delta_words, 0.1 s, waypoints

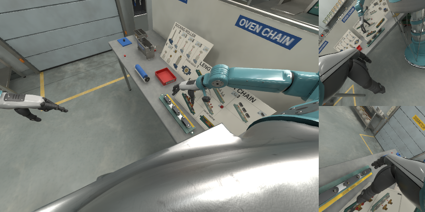R 134 481 357, 0 100 0, -83 0 56, 96, tips 15 -12 123, 24 105 124, 6 106 125. L -454 399 206, 0 100 0, -90 0 -43, 59, tips 15 4 124, 15 -97 125, 6 -44 74. Base. Camera 642, 0 85 53, 100 0 0

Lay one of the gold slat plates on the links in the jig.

R right 17 down 17 near 19 ccw 2t500500500i500500500m500500500 L right 0 open 1t500500500i500501500m500500499 B500500500
